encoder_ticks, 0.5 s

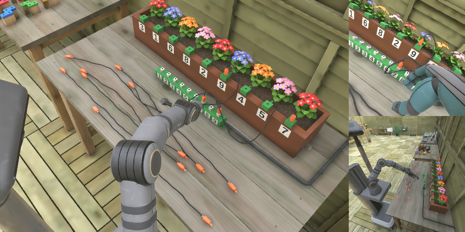R joints -58 35 -28 95 21 14 26, 516 331 134, -1 30 -95, 100 3 0, 39, tips 13 13 104, 17 65 105, 4 65 105. Torso joints 566. Base. Camera 9 -147 1035, 41 45 -79, 74 -67 0
1390,2449,1733,3129,2286,2207,2342,39,13,13,104,17,65,105,4,65,105,566,0,0,2048

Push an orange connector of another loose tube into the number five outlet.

1391,2450,1733,3128,2286,2208,2342,40,13,13,104,17,65,105,4,64,105,566,0,51,2047
